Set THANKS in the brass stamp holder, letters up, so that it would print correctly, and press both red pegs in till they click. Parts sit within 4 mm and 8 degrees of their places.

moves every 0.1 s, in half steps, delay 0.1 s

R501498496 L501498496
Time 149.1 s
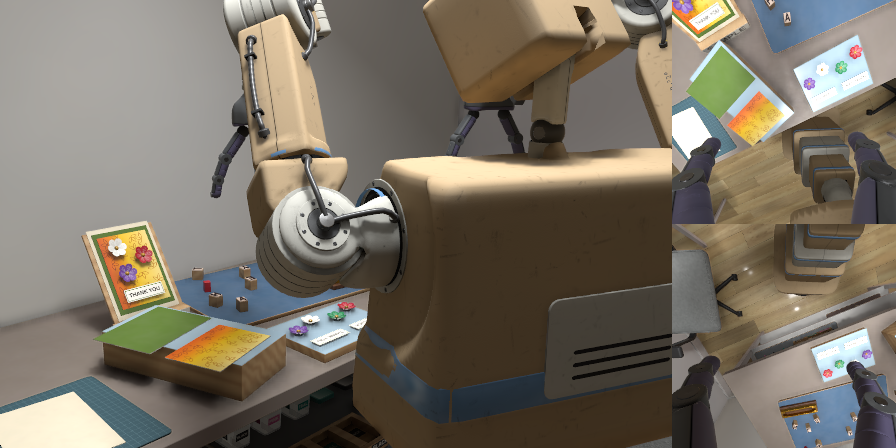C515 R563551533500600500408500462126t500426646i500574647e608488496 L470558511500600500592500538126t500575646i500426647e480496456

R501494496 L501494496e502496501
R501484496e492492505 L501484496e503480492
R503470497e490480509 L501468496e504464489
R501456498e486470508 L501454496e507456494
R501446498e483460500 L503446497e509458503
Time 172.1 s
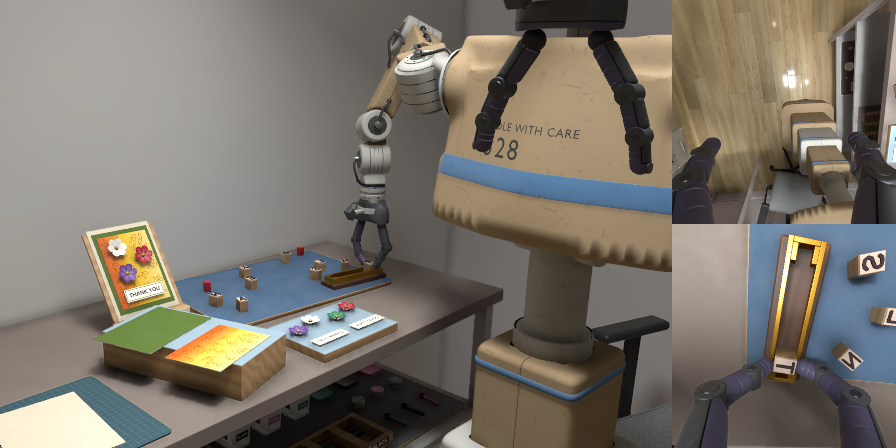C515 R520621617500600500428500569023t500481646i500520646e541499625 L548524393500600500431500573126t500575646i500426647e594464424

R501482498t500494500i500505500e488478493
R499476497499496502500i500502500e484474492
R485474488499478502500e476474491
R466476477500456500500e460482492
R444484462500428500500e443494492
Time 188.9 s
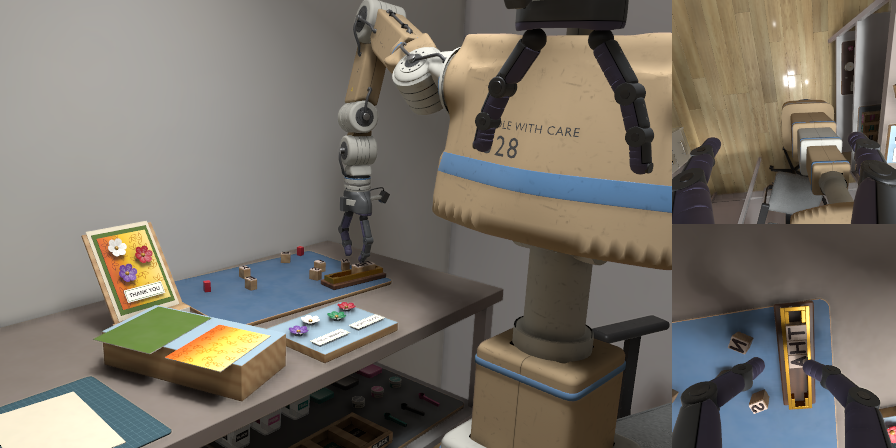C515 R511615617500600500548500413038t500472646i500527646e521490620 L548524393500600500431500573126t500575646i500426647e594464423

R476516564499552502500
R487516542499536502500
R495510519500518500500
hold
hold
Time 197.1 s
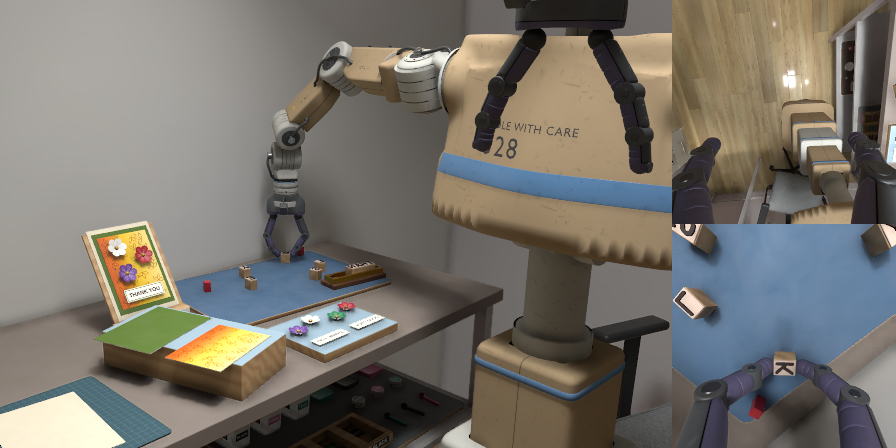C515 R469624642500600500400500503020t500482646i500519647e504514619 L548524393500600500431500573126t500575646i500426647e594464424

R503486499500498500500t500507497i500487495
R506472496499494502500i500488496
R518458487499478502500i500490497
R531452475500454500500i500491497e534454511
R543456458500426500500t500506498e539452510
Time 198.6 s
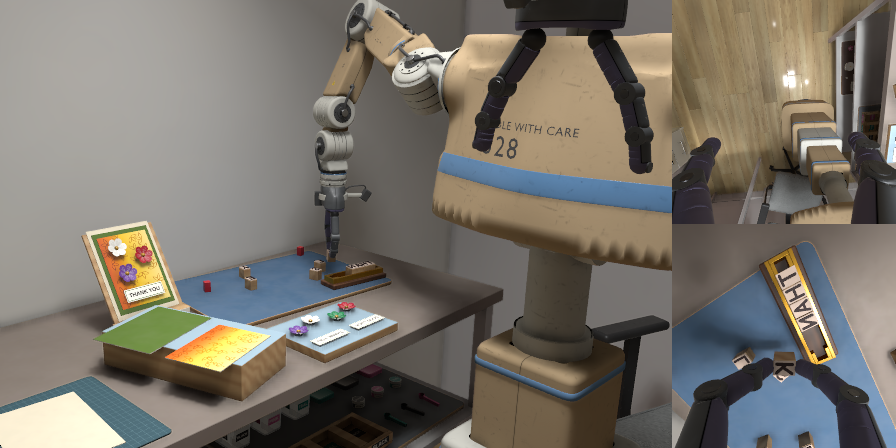C515 R499613612500600500527500404019t500482646i500518646e517490619 L548524393500600500431500573126t500575646i500426647e594464424

R529502473500450500500
R516502487500476500500
hold
hold
hold
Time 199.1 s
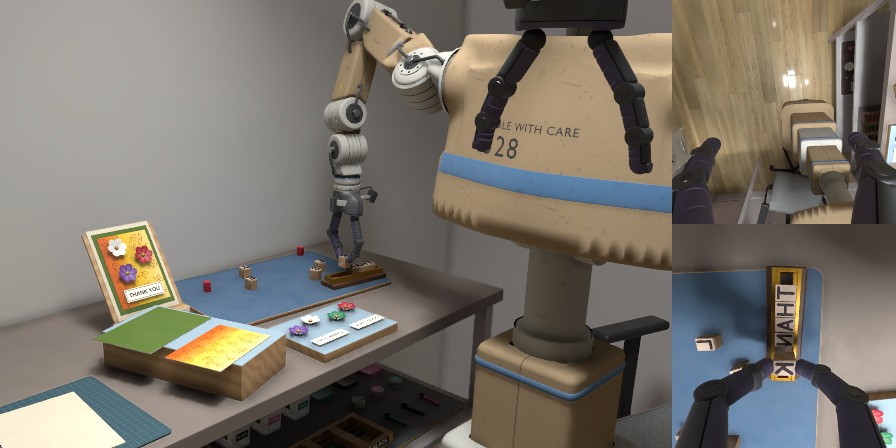C515 R505614605500600500562500421019t500482646i500518647e516490618 L548524393500600500431500573126t500575646i500426647e594464424

R504498501t500508497i500488495
R504502501t500510496i500484494
R504504501
R504508501t500511496
R502508501
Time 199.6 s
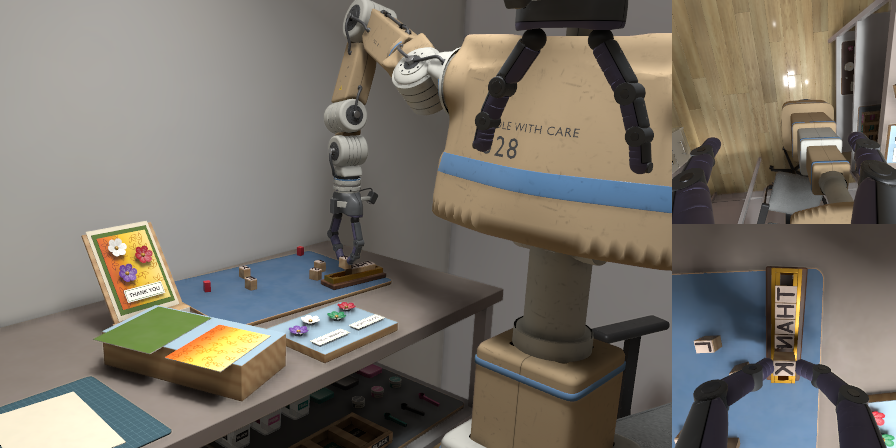C515 R505615606500600500562500421018t500483645i500517646e516491619 L548524393500600500431500573126t500575646i500426647e594464424

R502510501
R504510501
R504510501
R502508501
R502508501
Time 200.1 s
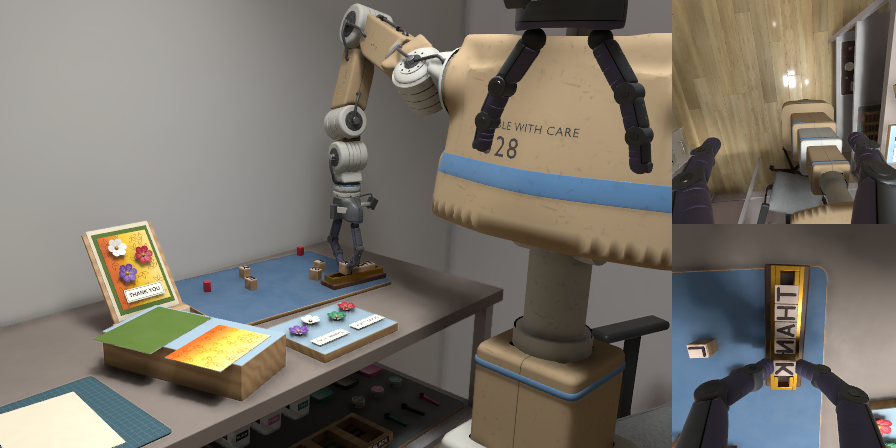C515 R505618606500600500562500421018t500483645i500517646e514493619 L548524393500600500431500573126t500575646i500426647e594464424

R504508501
R506508502
R506506502
R504504500
hold
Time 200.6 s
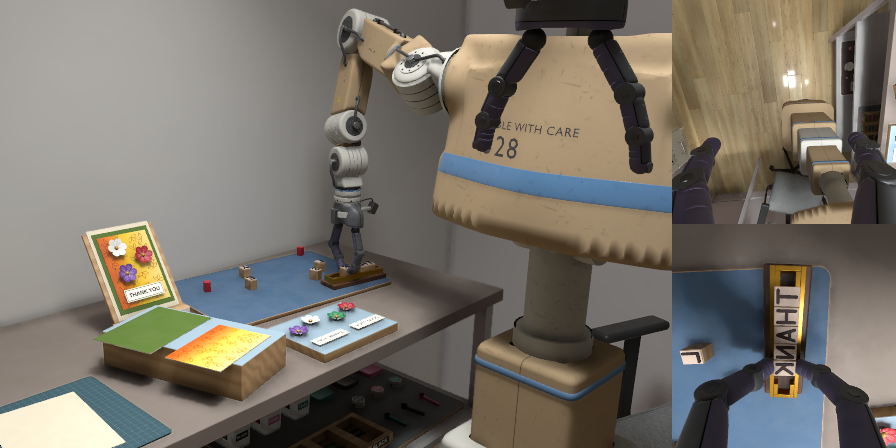C515 R506621606500600500562500421018t500483645i500517646e513496619 L548524393500600500431500573126t500575646i500426647e594464424

hold
Rt500510497
R502496501t500505499i500493498
R502494501t500499500i500501500
Rt500498500i500502500
R504494500t500496500i500504500
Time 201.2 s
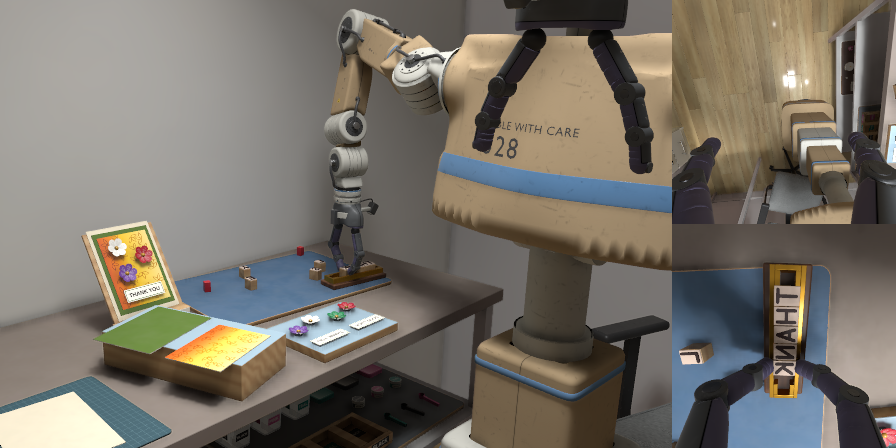C515 R506621606500600500562500421019t500482646i500518646e513496619 L548524393500600500431500573126t500575646i500426647e594464424

R503492499t500491500i500509500
R502488501i500508500e512496502
R502484501
R499478502500496500500i500502500
R483476506500488500500
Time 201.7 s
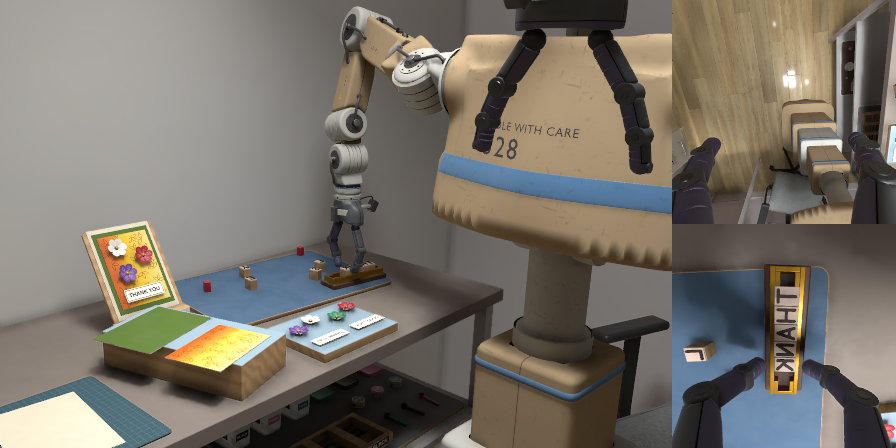C515 R506619606500600500562500421038t500473646i500527647e515494620 L548524393500600500431500573126t500575646i500426647e594464424

R464478512499478502500
R440490518499468502500
R430504523500460500500
R439514520500466500500
R462516511502478501500
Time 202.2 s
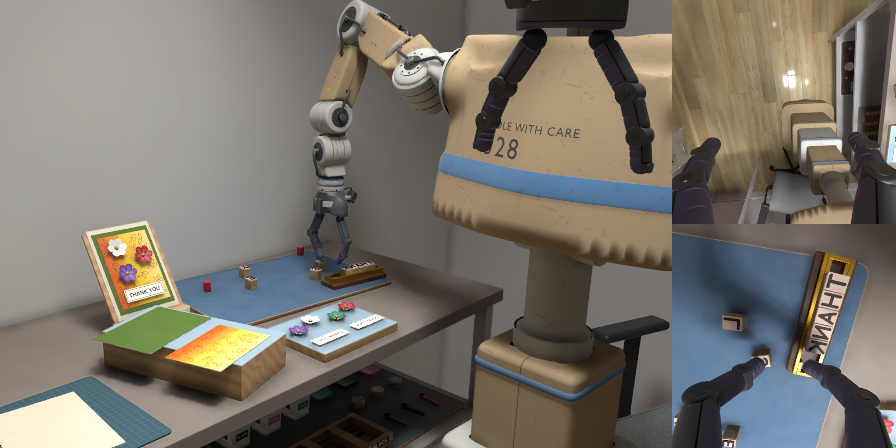C515 R494616610500600499578499437038t500472646i500527647e512493618 L548524393500600500431500573126t500575646i500426647e594464424

R483510505501488503500
hold
R502498501
hold
Rt500505500i500495500
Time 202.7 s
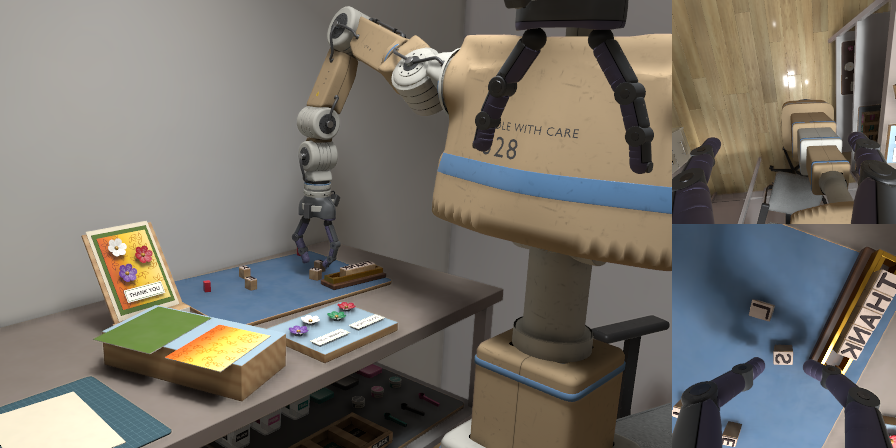C515 R489619612500600500584500446038t500472646i500527647e508496617 L548524393500600500431500573126t500575646i500426647e594464424

R502510501500498500500
R501520503500496500500t500505500i500495500
R501522503t500505500i500495500
R502516501t500505500i500495500
Rt500505500i500495500
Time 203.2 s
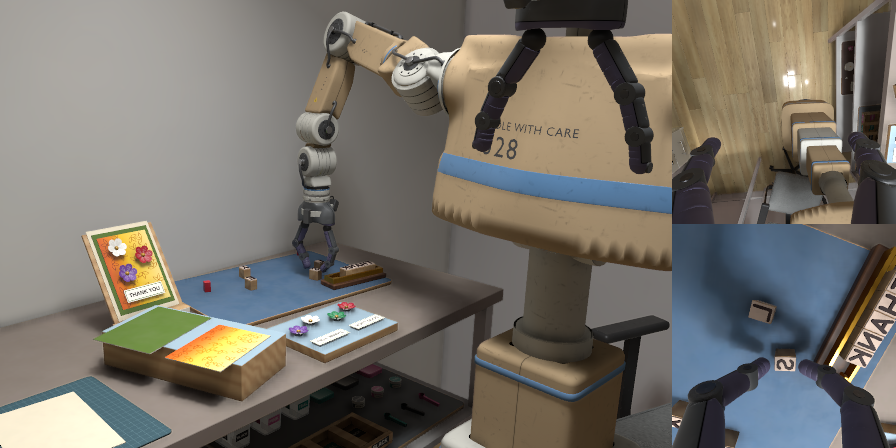C515 R489622612500600500585500447027t500478646i500522647e506499617 L548524393500600500431500573126t500575646i500426647e594464424

R503500499t500505500i500495500
Rt500501500i500498500
Rt500504498i500493497
R504496500t500508497i500487495
R504486500t500509496
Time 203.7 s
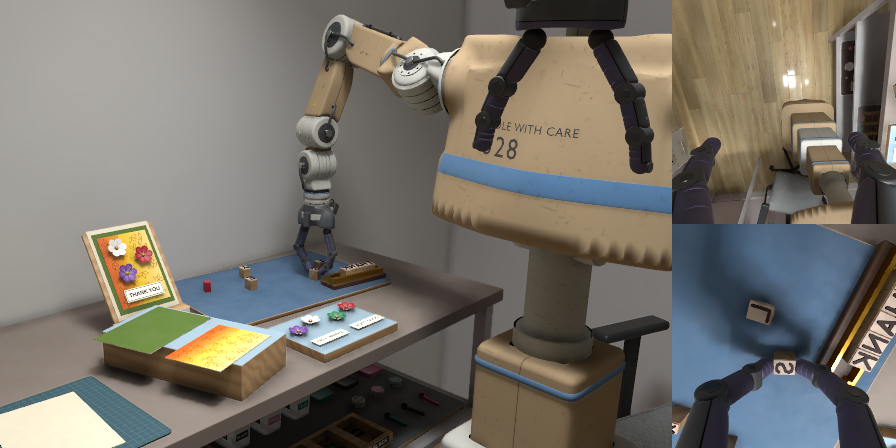C515 R489624612500600500585500447019t500482646i500518646e505500617 L548524393500600500431500573126t500575646i500426647e594464424

R507472498500502500500t500508497i500489496
R516458491500512500500t500507498i500490497
R533452480500524500500t500506498
R550458469500536500500i500491497
R559470462500542500500e534480506
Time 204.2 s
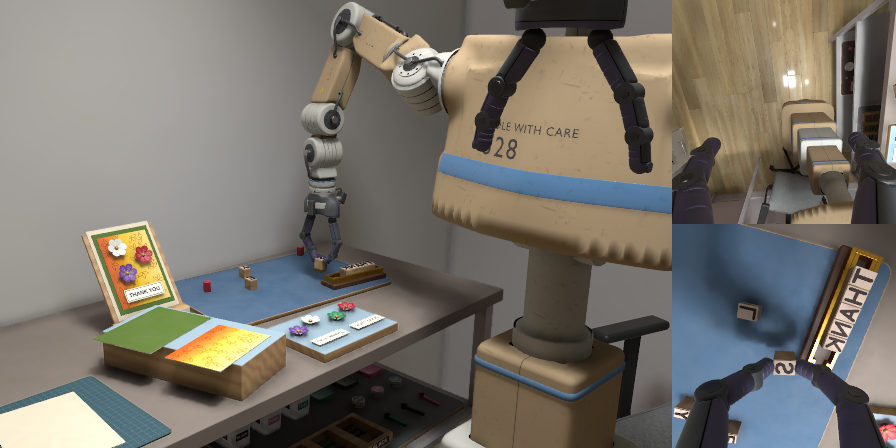C515 R493615609500600500578500438018t500483646i500518646e510493617 L548524393500600500431500573126t500575646i500426647e594464424

R549486467500536500500t500506498i500492497
R534498478498524499500
R517502489498512499500
hold
Rt500505498
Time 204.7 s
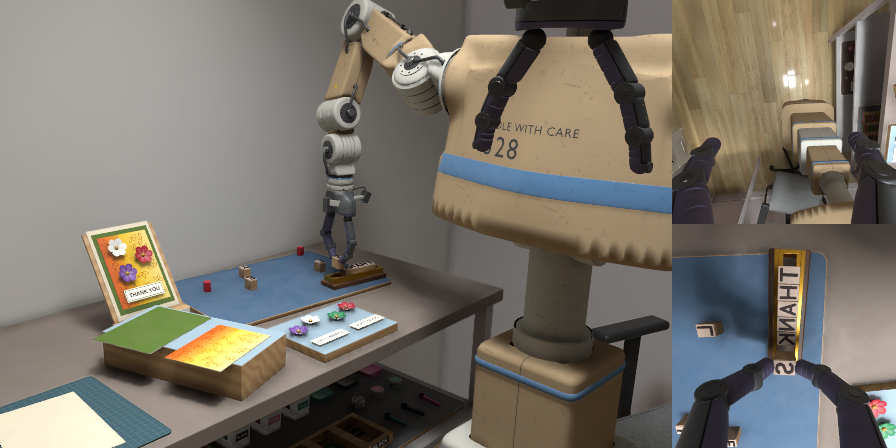C515 R501614603500600500562500421019t500482646i500518646e515491618 L548524393500600500431500573126t500575646i500426647e594464424

hold
R504498501t500507498i500490497
R506502502t500510496i500485495
R506506500500498500500t500511496
R506508500i500484494
R504508501
R504508501
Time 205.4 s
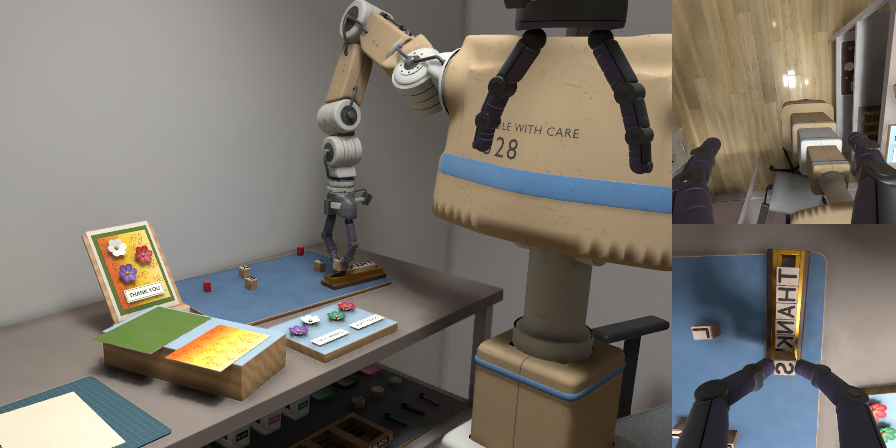C515 R502615603500600500563500422018t500483646i500518646e514492618 L548524393500600500431500573126t500575646i500426647e594464424

R504508501
R506508502
R504508501
R502508501
R503510499
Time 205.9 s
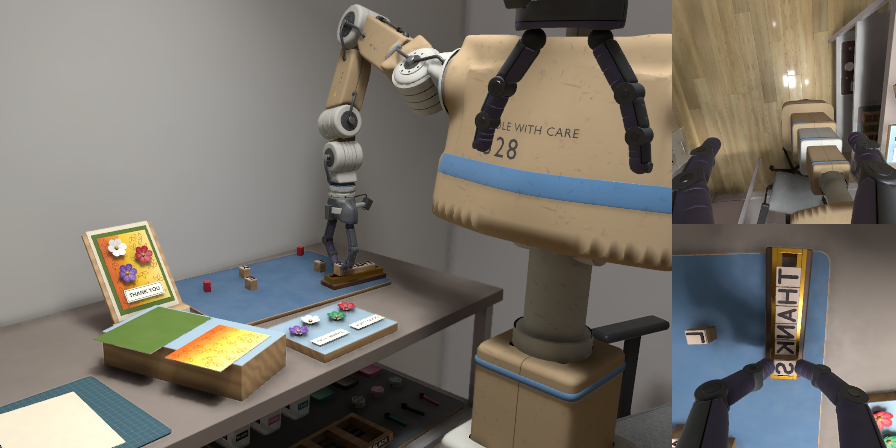C515 R502618604500600500563500422018t500483646i500518646e513494619 L548524393500600500431500573126t500575646i500426647e594464424

R503510499
R503508499
R502504501
hold
hold
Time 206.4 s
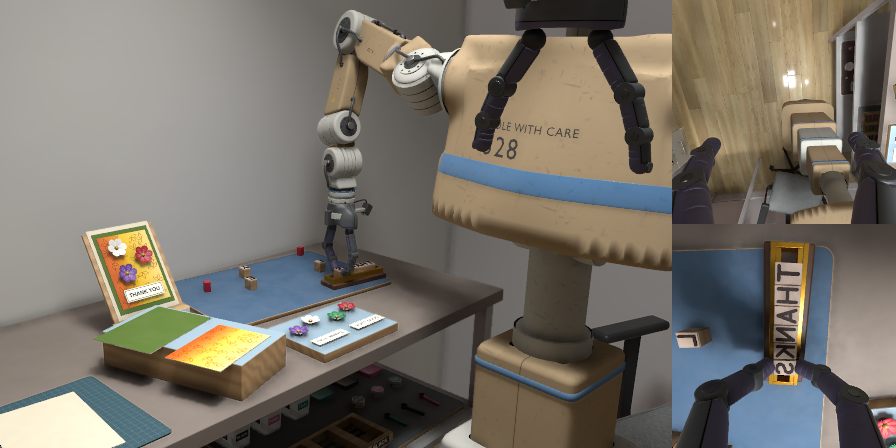C515 R502621603500600500563500422018t500483646i500518646e511497619 L548524393500600500431500573126t500575646i500426647e594464424

R503498499i500485494
Rt500505499i500493498
R503496499t500499500i500501500
R502494501t500498500i500502500
R502494501t500496500i500504500
R502492501
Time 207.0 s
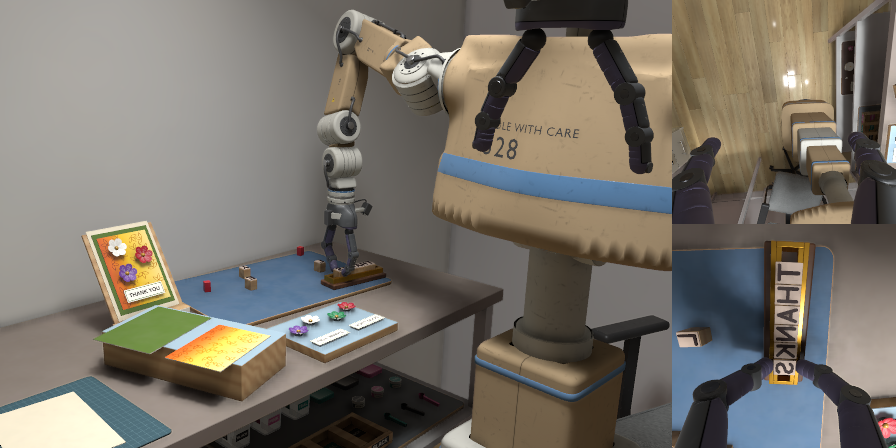C515 R502621603500600500563500422022t500481646i500520646e511497619 L548524393500600500431500573126t500575646i500426647e594464424

R504490500t500497500
R503484499t500498500
R496478499i500501500
R476474495500502500500t500499500
R453476489500504500500t500499500
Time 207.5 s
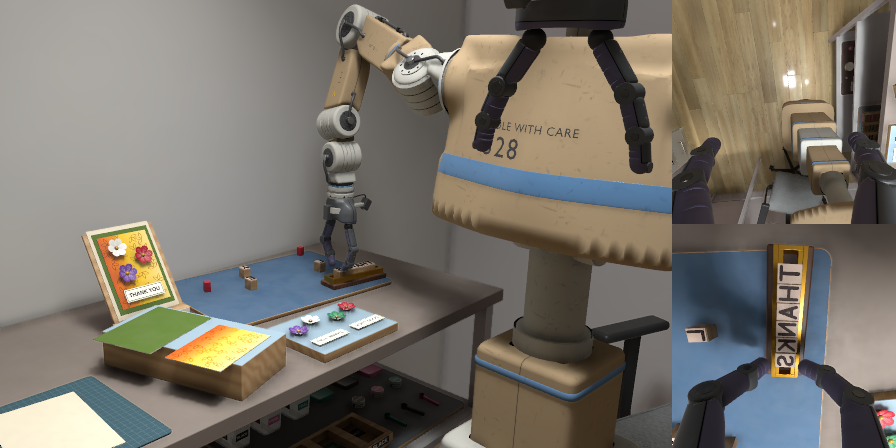C515 R501617603500600500562500422028t500477646i500522646e513494619 L548524393500600500431500573126t500575646i500426647e594464424

R423486482500506500500
R398494475500508500500
R386498473500510500500e453540489
R386496473500510500500
R386496473501510503500
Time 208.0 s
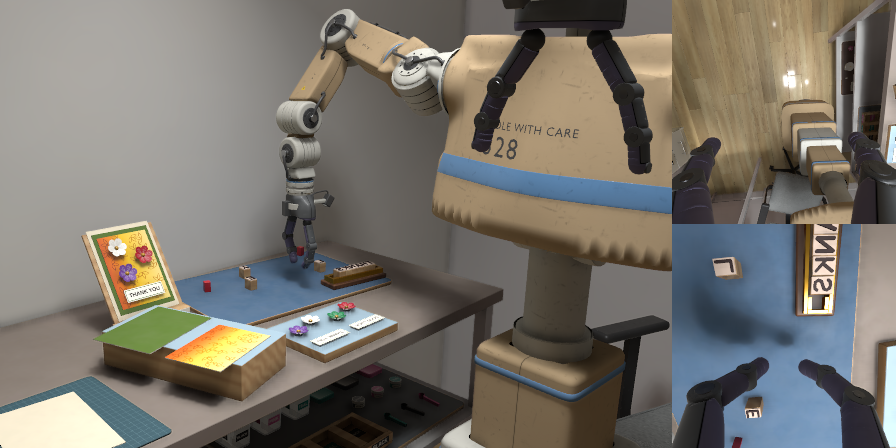C515 R474615597501600499556499417030t500476646i500523647e502500615 L548524393500600500431500573126t500575646i500426647e594464424

R386496473501508503500
R384498472502508501500
R386498473502508501500
R388504473501510503500
R398510475501508503500
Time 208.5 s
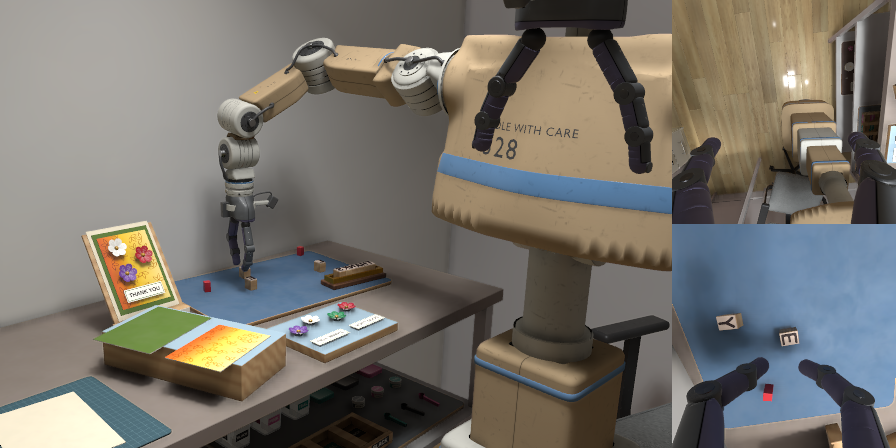C515 R446615591501600500550499414030t500476646i500523647e490512608 L548524393500600500431500573126t500575646i500426647e594464424

R426514481502506501500
R455516488502504501500
R478510496
hold
hold
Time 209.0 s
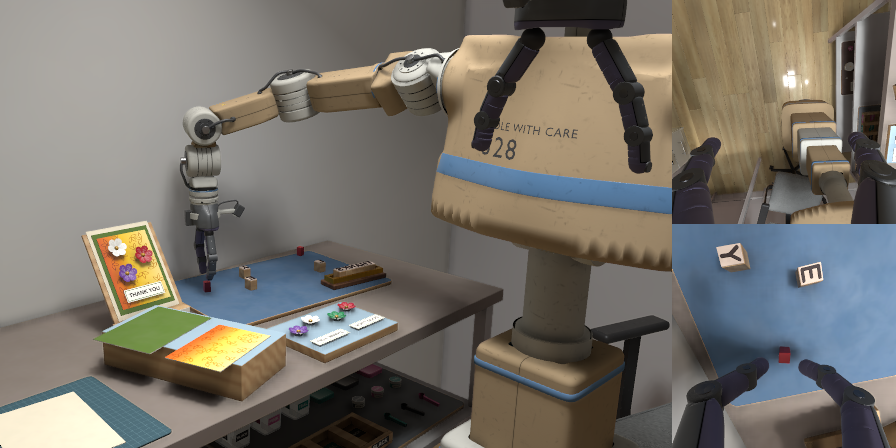C515 R432619588501600500546499411030t500476646i500523647e480527596 L548523393500600500431500573126t500575646i500426647e594464424

hold
R504508500499506502500t500505500i500495500
R507520498500512500500
R507522498t500505500i500495500
R504516500t500505500i500495500
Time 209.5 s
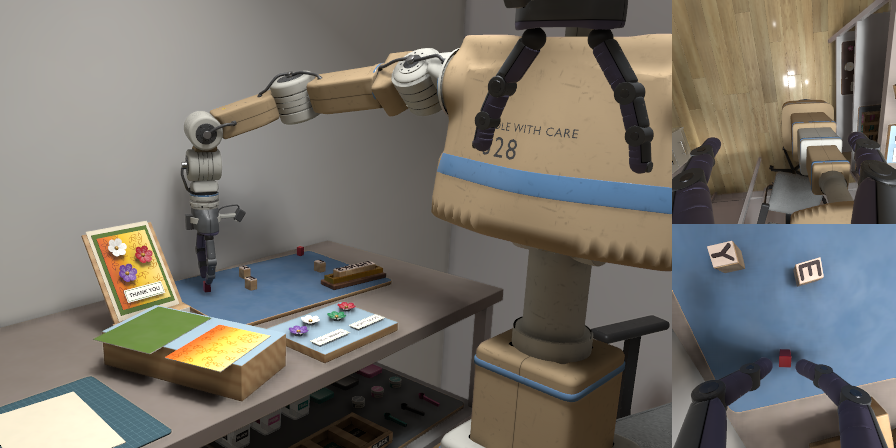C515 R432622588501600500542500409022t500481646i500519647e479528596 L548524393500600500431500573126t500575646i500426647e594464424

R504506501t500505500i500495500
Rt500505500i500495500
Rt500505500i500495500
R504496500t500505500i500498500
Rt500503499i500494498
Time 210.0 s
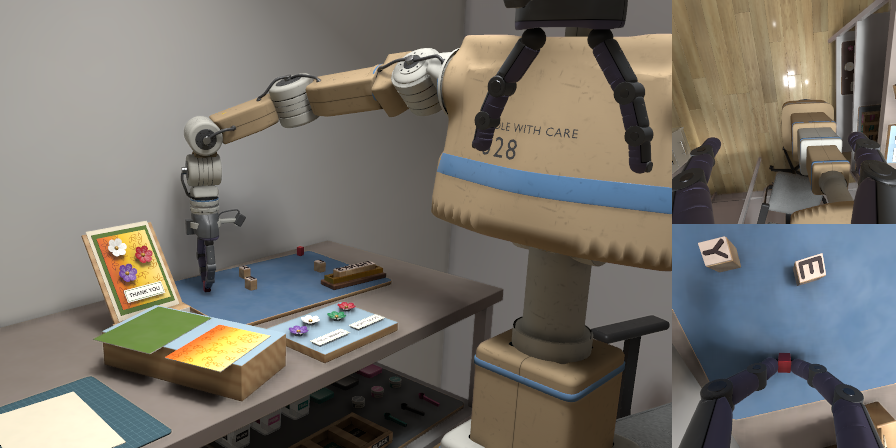C515 R432624588501600500542500409011t500487646i500514647e479529595 L548523393500600500431500573126t500575646i500426647e594464424

Rt500506497i500489495
R504494500t500507496i500487494
R504484500t500506497i500489496
R510472502t500507497
R532458506501498503500
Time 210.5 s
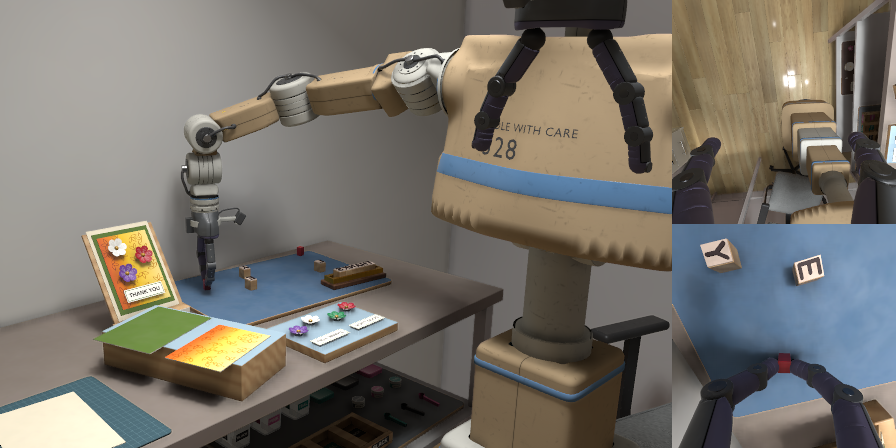C515 R432621588500600500542500409009t500487646i500513646e480527596 L548524393500600500431500573126t500575646i500426647e594464424

R562450512503494503500i500490497
R596456518507490505500t500506498i500491497
R624470523508488503500e559416558
R640484524508486503500
R640492524506486502500
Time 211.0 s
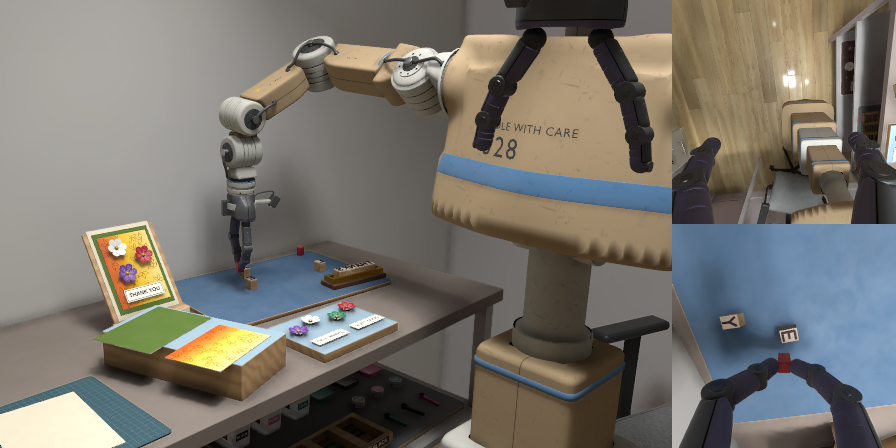C515 R453613592497600505548506413009t500487646i500513647e490511608 L548523393500600500431500573126t500575646i500426647e594464424

R640498526508486503500
R638498526507486505500
R636498525507486505500
R624498523505488504500e545472517
R596500518503490503500
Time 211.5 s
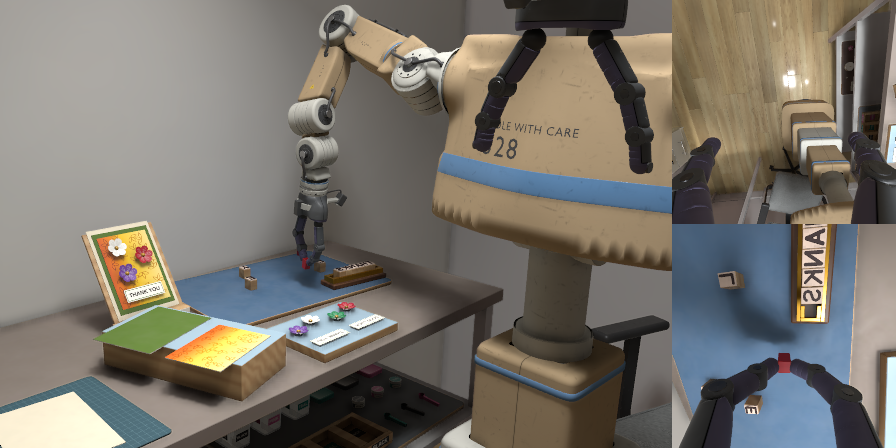C515 R488613598491599512558515420009t500487646i500513647e504496615 L548524393500600500431500573126t500575646i500426647e594464424

R562502510504494501500
R532500506
hold
hold
R502498501
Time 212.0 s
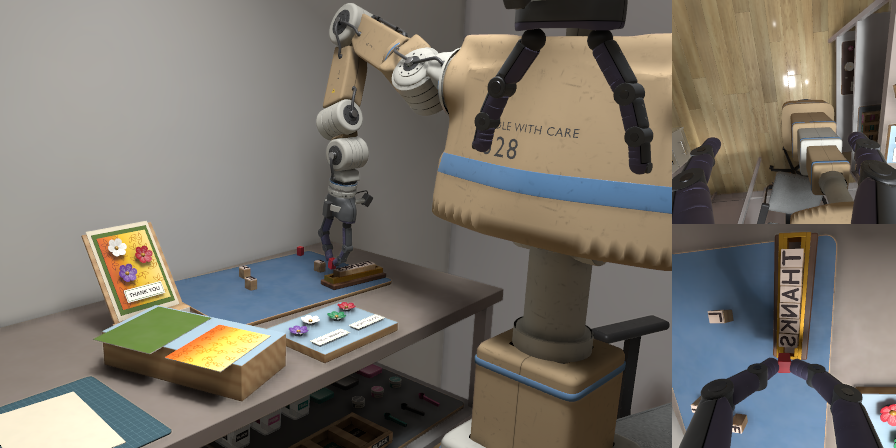C515 R499614600490599514561517423009t500487646i500513647e509494617 L548524393500600500431500573126t500575646i500426647e594464424

hold
hold
hold
R503500499
hold
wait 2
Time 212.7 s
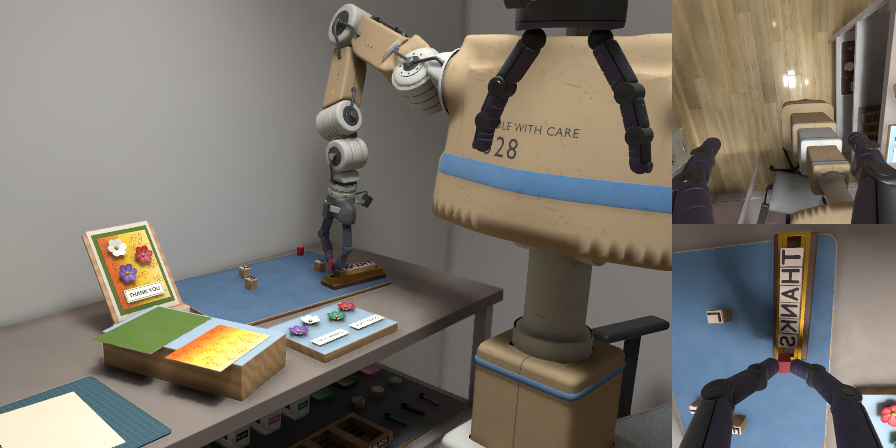C515 R499614600490599514561517423009t500487646i500513647e509494617 L548524393500600500431500573126t500575646i500426647e594464424

R502502501t500511495i500483492
R504508501499500502500t500519491i500473485
R506514502t500523488i500467480
R508518503
R506514502
R504508500
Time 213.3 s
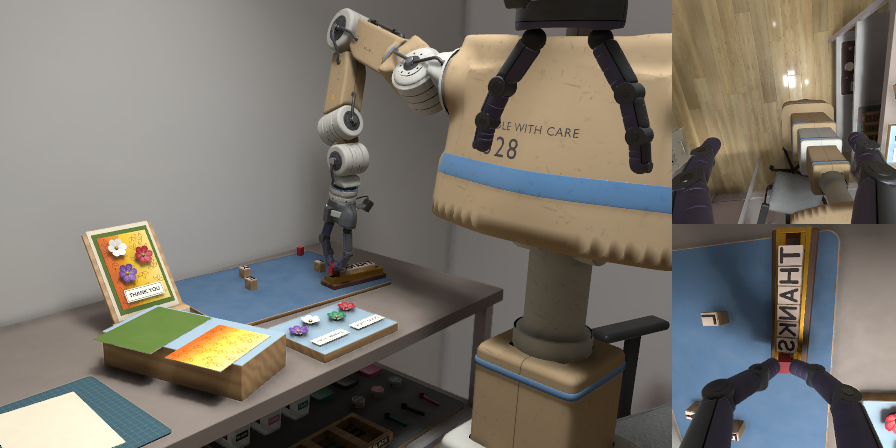C515 R499617600489599513561517423007t500488646i500512646e508497617 L548524393500600500431500573126t500575646i500426647e594464424

R505502498
R506498496498500499500
R503498499492500493500
R499500502485500488500
R498500506482500485500
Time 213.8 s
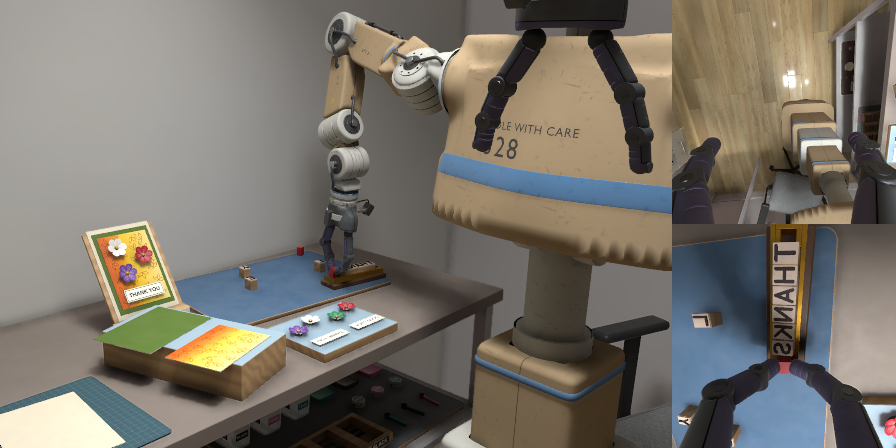C515 R500619600491599511561514422007t500489645i500512646e507498617 L548524393500600500431500573126t500575646i500426647e594464424

R498500506481500487500
hold
R500498500
R500498500500500500500
hold
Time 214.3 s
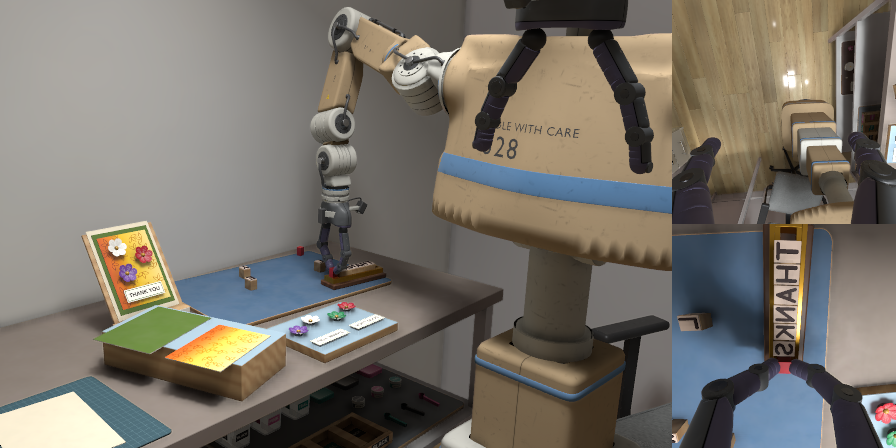C515 R499619600500600500562500421007t500489645i500512646e509496617 L548524393500600500431500573126t500575646i500426647e594464424

hold
hold
R503504499
R503508499
R502512501
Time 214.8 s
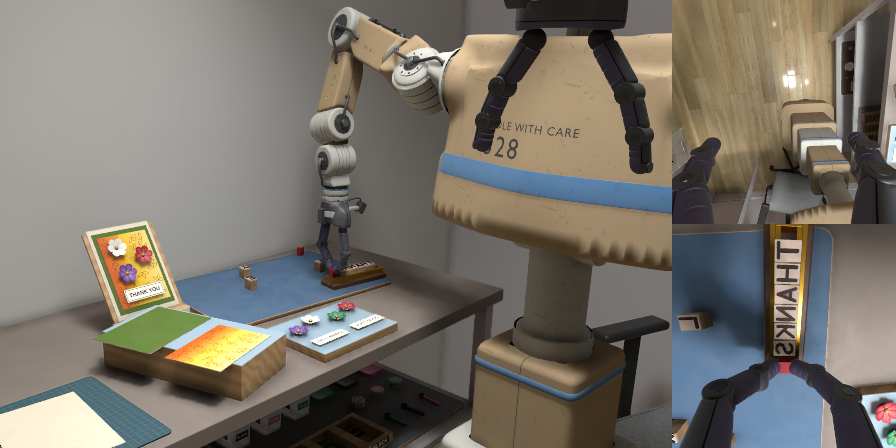C515 R499619600500600500562500421007t500489645i500512646e508496617 L548524393500600500431500573126t500575646i500426647e594464424

R502512501
R504514501
R504516501
R502518501
R503520499
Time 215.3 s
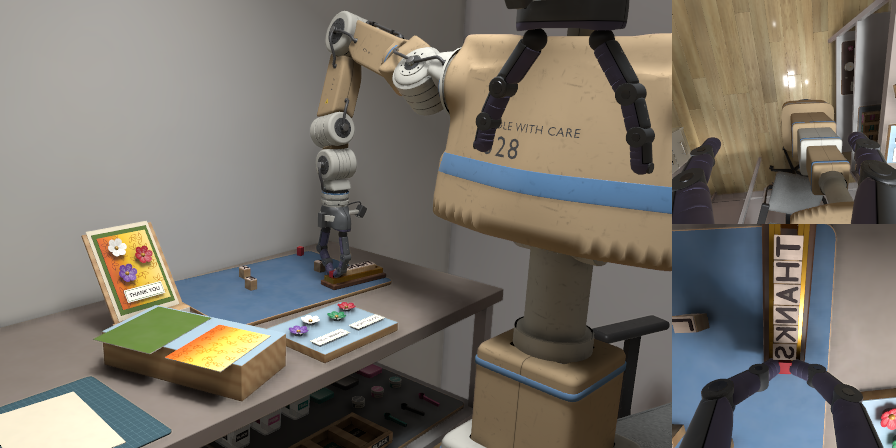C515 R499621601500600500562500421006t500489645i500512646e507498617 L548524393500600500431500573126t500575646i500426647e594464424

hold
R501500503
R502500501
R502500501
hold
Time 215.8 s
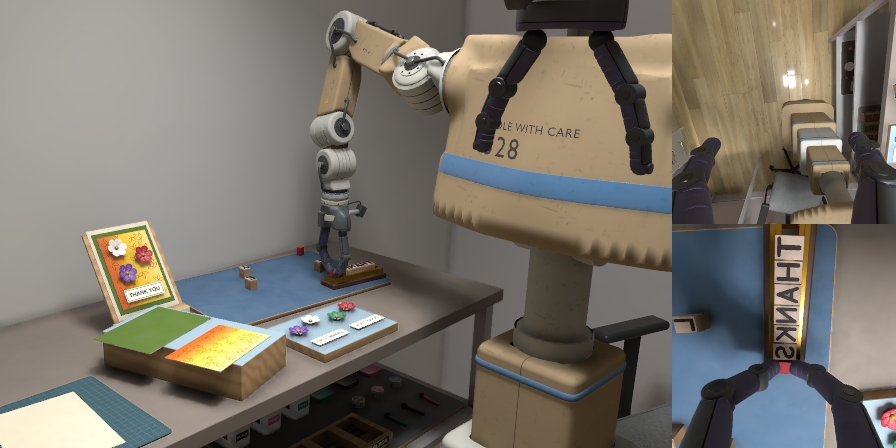C515 R499621601500600500562500421007t500489645i500512645e507498617 L548524393500600500431500573126t500575646i500426647e594464424

hold
hold
R503500497t500520490i500470484
R503498497t500509496i500486494
Rt500499500i500501500
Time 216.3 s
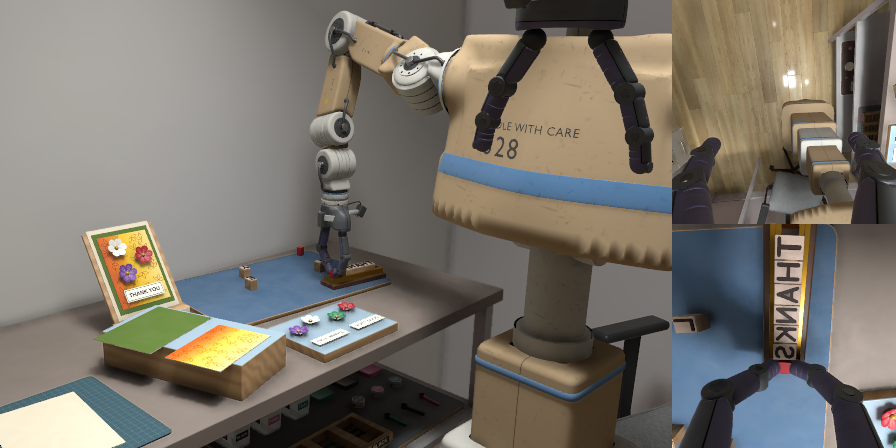C515 R499621601500600500562500421007t500489645i500512645e507498617 L548524393500600500431500573126t500575646i500426647e594464424

R503496499t500497500i500502500
R503494499t500496500i500504500
R504490500t500491500i500508500
R504482501t500491500i500508500
R502476507500502500500t500494501i500506501
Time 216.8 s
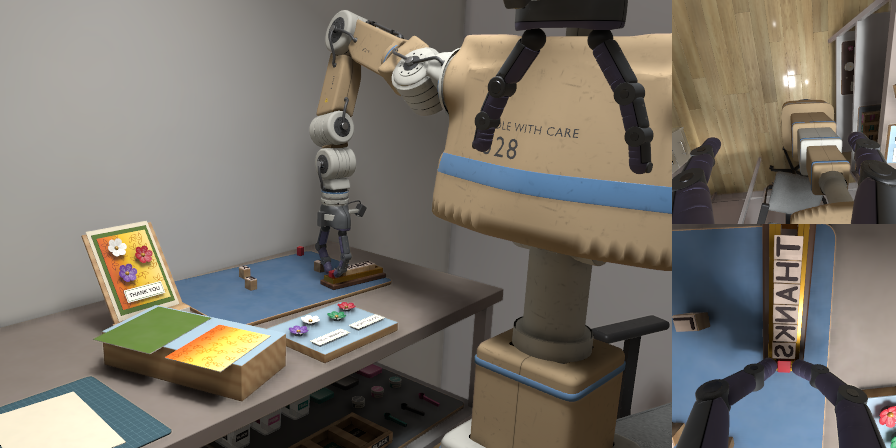C515 R499620600500600500562500421017t500483645i500517646e507497617 L548524393500600500431500573126t500575646i500426647e594464424

R493474525500516500500
R484476548500530500500
R471486577500548500500
R463494599500562500500
R457498610500570500500
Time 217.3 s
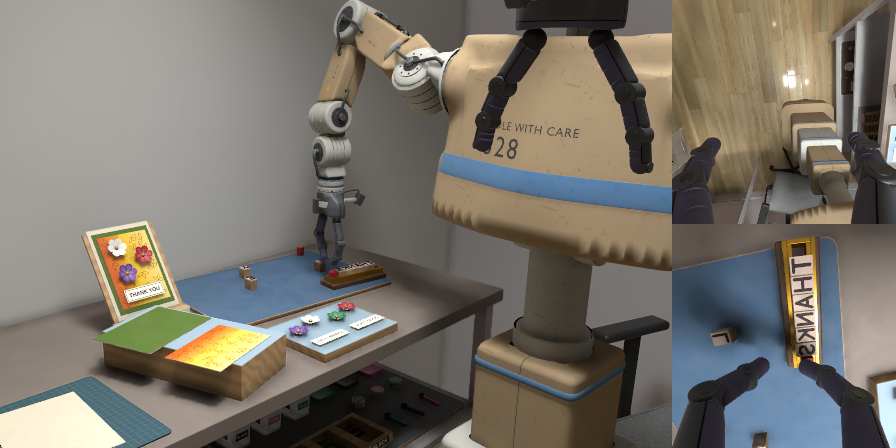C515 R494616612500600500540500408029t500477646i500523647e512492618 L548524393500600500431500573126t500575646i500426647e594464424

R456498614500574500500e504528512
R459498611500572500500
R459498611500570500500
R459502611502568501500
R462510603502564501500
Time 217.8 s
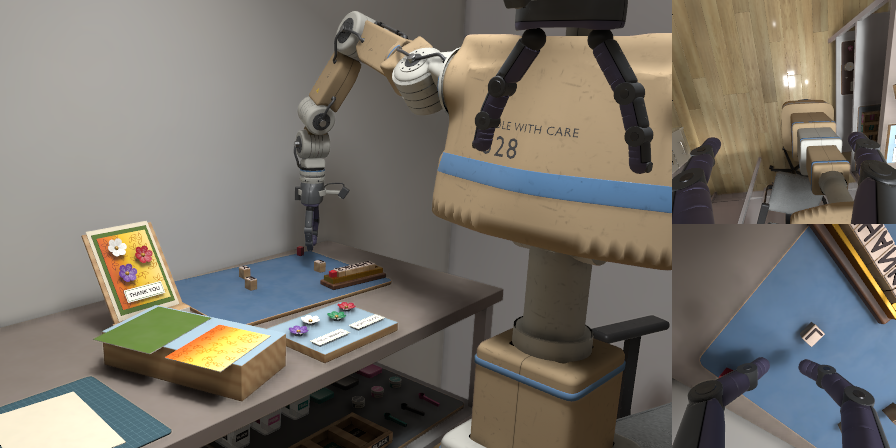C515 R483616641501600499476499403029t500477646i500523647e510502620 L548524393500600500431500573126t500575646i500426647e594464424

R470514581502550501500
R481516553502534501500
R491508524
R499500508
hold
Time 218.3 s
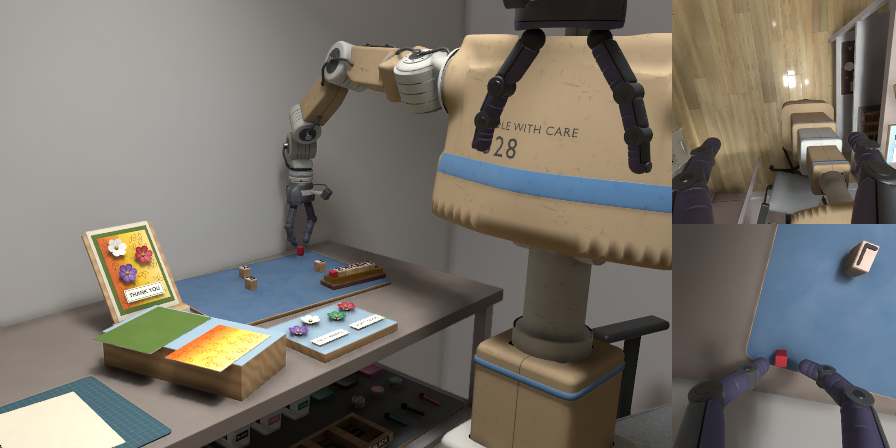C515 R477620656500600499446499416029t500477646i500523647e506513620 L548524393500600500431500573126t500575646i500426647e594464423

R504496500502500501500
hold
hold
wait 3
R503494499
hold
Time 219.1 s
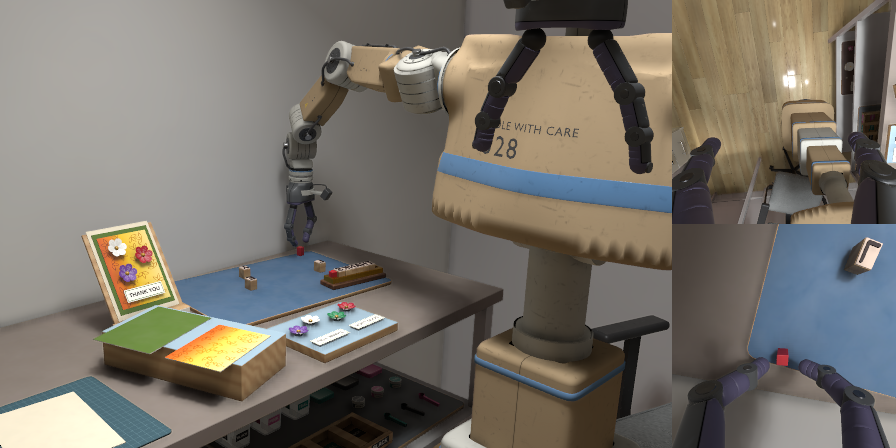C515 R477620657500600500447500415029t500477646i500523647e506512620 L548524393500600500431500573126t500575646i500426647e594464424

hold
hold
R504508501t500505500i500495500
R503518503
R502520505t500505500i500495500e498534499
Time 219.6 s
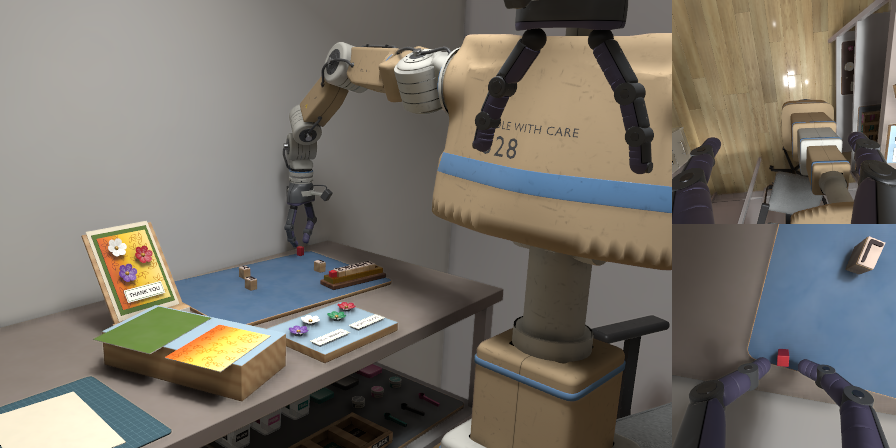C515 R478621657500600500446500416025t500479646i500521647e506513620 L548524393500600500431500573126t500575646i500426647e594464424

R502514501t500505500i500495500e507532505
R504506500t500505500i500495500e510522502
R505500498t500505500i500495500
Rt500505500i500495500
Rt500501499i500498499
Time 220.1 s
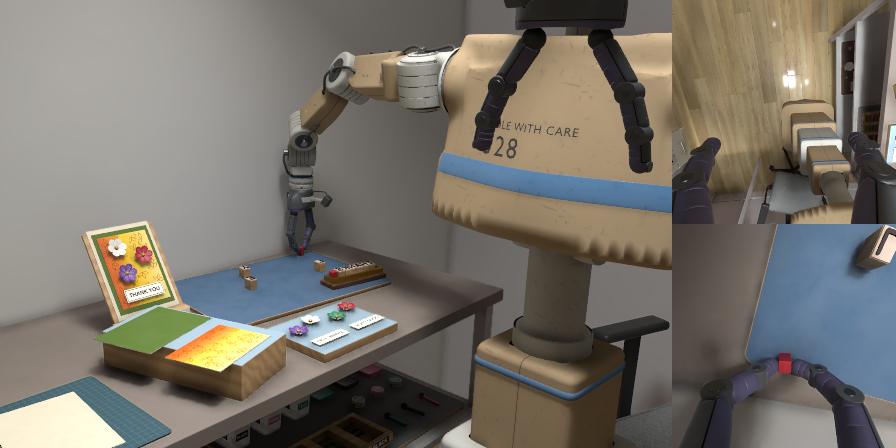C515 R478624657500600500447500415011t500487646i500515647e508519620 L548524393500600500431500573126t500575646i500426647e594464424

R503494499t500504498i500493497
R503484499500498500500t500508496i500488494
R508472496500496500500i500488495
R525458484503484499500t500507497i500490496
R544452467503470499500t500506498i500491497
R567456446505452498500i500492497
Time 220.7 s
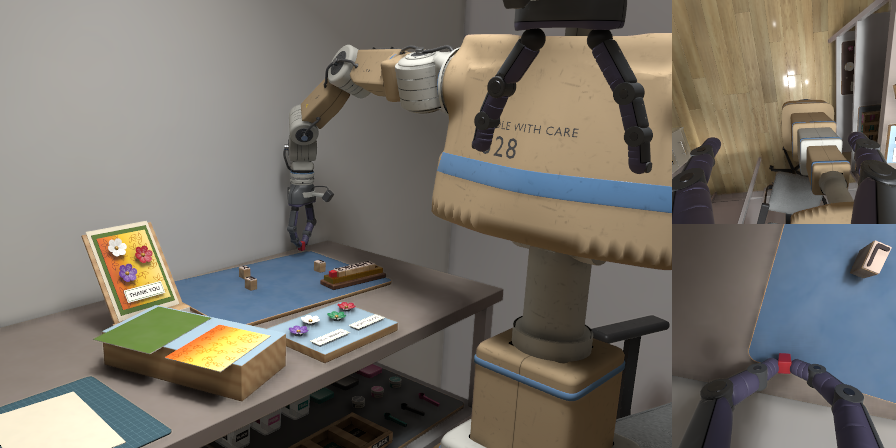C515 R479620656501600500451501413009t500487646i500513646e510513621 L548524393500600500431500573126t500575646i500426647e594464423

R583470433507438498500
R592484423509430499500
R595494422509428499500t500505498
R598498421508428501500
R599498422508428501500e552470498
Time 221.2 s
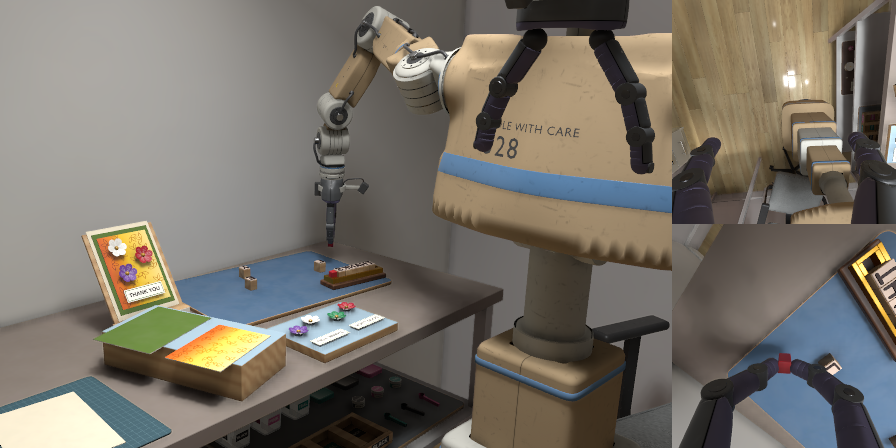C515 R499613640500600509502509400009t500487646i500513646e524494622 L548524393500600500431500573126t500575646i500426647e594464424

R594498424506432502500i500493498e543480499
R586498429505436504500e532488499
R566500448505452504500e519496501
R544502467504468501500i500492497e508504501
R523502485500484500500e502506501
